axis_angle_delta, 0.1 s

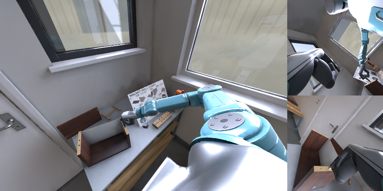R 451 -240 976, 21 22 -95, 80 53 29, 0, tips 21 44 80, 18 45 124, 6 44 75. L 354 162 1193, 27 -82 -51, -3 52 -85, 0, tips 21 -44 80, 17 -48 124, 6 -44 74. Base. Head -44 37. Camera 95 -60 1492, 58 -56 -59, -70 -72 0

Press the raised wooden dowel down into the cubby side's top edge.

right position: -0.2 -0.2 -2.2; rotation: -0.49 0.87 -0.08 1.4; index: -0.1 0.4 0.1; middle: 0.0 0.0 0.0
left position: 0.2 -0.1 0.0; rotation: 0.31 0.95 0.01 0.1; thumb: 0.0 0.0 0.0; index: 0.0 0.0 0.0; middle: 0.0 0.0 0.0
base: 0.0 0.0 0.0
head: 0.2 0.1
